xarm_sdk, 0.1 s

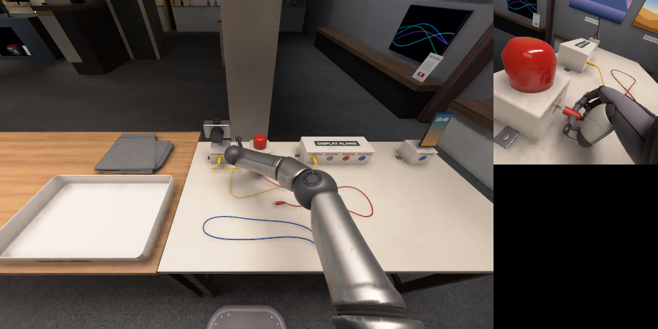R 652 -61 30, 51 -3 -86, -6 -100 0, 2, tips 14 27 90, 16 47 92, 5 38 53, -9 36 47. Base. Head 0 46. Camera 132 -1 569, 69 0 -72, 0 -100 0
arm.set_servo_cartesian([651.6, -61.3, 29.6, 179.7, -30.9, -3.3])
arm.set_gripper_position(25)
arm.move_thumb(14.3, 27.4, 90.0)
arm.move_index(16.1, 46.8, 91.6)
arm.move_middle(5.5, 38.0, 52.8)
arm.move_ring(-8.8, 36.1, 46.6)
base.move(0.0, 0.0, 0.0)
head.move(0.0, 46.0)

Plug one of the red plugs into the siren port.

arm.set_servo_cartesian([658.4, -59.9, 31.7, 179.7, -31.0, -3.3])
arm.set_gripper_position(0)
arm.move_thumb(15.6, 38.9, 84.7)
arm.move_index(17.7, 36.4, 85.0)
arm.move_middle(5.5, 38.0, 52.7)
arm.move_ring(-8.8, 36.2, 46.5)
